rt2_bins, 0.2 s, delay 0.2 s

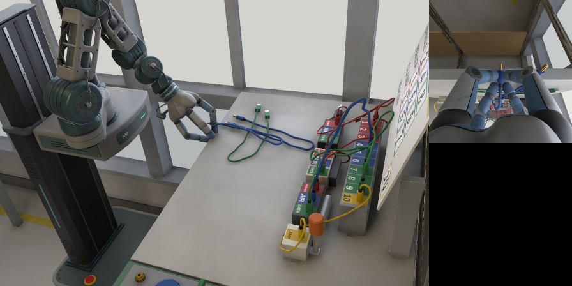R 419 76 869, 64 0 -77, 54 71 45, 18, tips 0 -19 158, 19 0 158, 0 18 157, -18 0 158. Base. Camera 938 -900 1634, -37 72 -59, 92 38 -12

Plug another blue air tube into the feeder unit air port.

0 128 128 128 128 128 128 231 128 128 128 128 128 128 128 128 128 128 128 128 128 128 128
